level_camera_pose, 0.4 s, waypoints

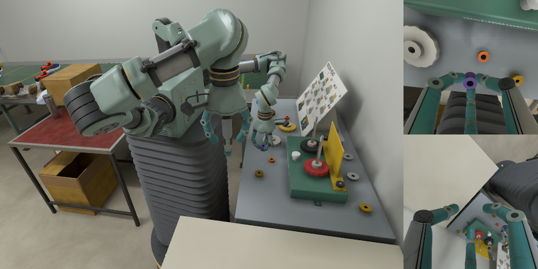R 29 333 475, 0 100 0, 6 0 100, 52, tips 0 -34 146, 30 17 146, -29 17 146. L 215 671 902, 0 100 0, 41 0 -91, 21, tips 0 17 146, 17 -10 146, -16 -9 146. Base. Camera 736, -5 54 84, 100 10 0
R507583369500600500506500600052t500500500i500500500m500500500 L554668476500600500541500409021t500500500i500500500m500500500 B500500500

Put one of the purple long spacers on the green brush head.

R507583369500600500506500600051t500501500 L574635454500600499543500410006t500492497i489506495m510506495
